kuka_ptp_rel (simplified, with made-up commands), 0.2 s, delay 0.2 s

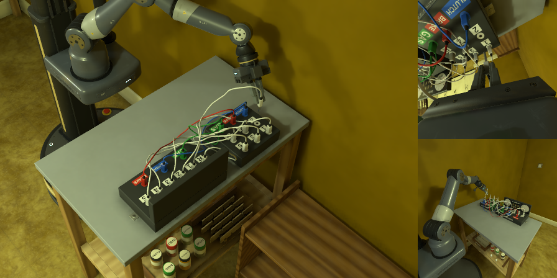R joints -27 51 49 -30 54 54, 720 237 960, 59 -15 -79, 25 97 1, 13. Torso joints 421. Base. Camera 1470 -730 2144, -47 46 -75, 68 73 2

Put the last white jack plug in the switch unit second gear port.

PTP_REL {A1 -0.03, A2 0.65, A3 0.90, A4 -0.72, A5 -1.30, A6 1.12}
GRIP(0.0)
